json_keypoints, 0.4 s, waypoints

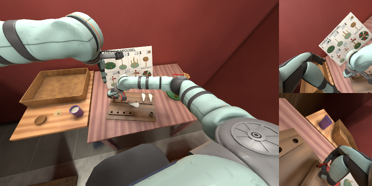R 534 -10 39, 8 -5 -100, 39 92 -1, 0, tips 15 30 90, 16 45 92, 5 37 56. L 468 -1 335, 0 0 -100, -100 0 0, 81, tips 13 10 103, 18 -89 104, 3 -90 105. Camera 132 -28 604, 55 -24 -80, -35 -94 4
{"right": {"points": [524.9, -3.6, 159.0, 530.4, -18.8, 39.6, 538.2, -0.4, 39.3], "thumb": [14.9, 30.2, 90.1], "index": [15.7, 44.6, 91.8], "middle": [5.1, 37.1, 55.5]}, "left": {"points": [467.9, -1.2, 454.9, 417.3, -1.1, 335.0, 517.9, -1.1, 334.8], "thumb": [12.7, 10.3, 103.3], "index": [17.8, -89.0, 104.3], "middle": [3.4, -89.5, 105.2]}}

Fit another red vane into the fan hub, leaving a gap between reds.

{"right": {"points": [519.1, -33.4, 216.9, 521.7, -49.4, 97.6, 534.2, -33.2, 97.4], "thumb": [14.9, 35.9, 87.3], "index": [16.3, 39.5, 88.9], "middle": [5.1, 37.1, 54.0]}, "left": {"points": [467.8, -1.4, 454.9, 417.2, -1.1, 335.1, 517.8, -1.1, 334.8]}}
